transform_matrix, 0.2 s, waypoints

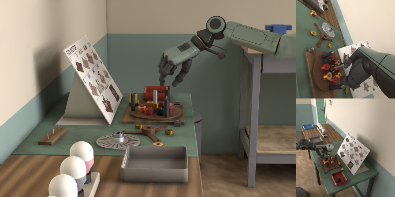R 519 -103 126, 34 -27 -90, 83 54 15, 19, tips 19 30 149, 20 83 150, 8 53 85, -13 49 78. Base. Camera 529 1663 511, 4 -97 -25, -100 -4 -1
matrix: -0.444 0.829 0.341 0.519 0.797 0.539 -0.272 -0.103 -0.409 0.151 -0.900 0.126; gripper: 0.019; thumb: 0.019 0.030 0.149; index: 0.020 0.083 0.150; middle: 0.008 0.053 0.085; ring: -0.013 0.049 0.078
base: 0.000 0.000 0.000

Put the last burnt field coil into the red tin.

matrix: -0.287 0.907 0.308 0.521 0.883 0.375 -0.282 -0.098 -0.372 0.190 -0.909 0.134; thumb: 0.020 0.029 0.149; index: 0.019 0.083 0.150; middle: 0.008 0.053 0.087; ring: -0.013 0.049 0.079
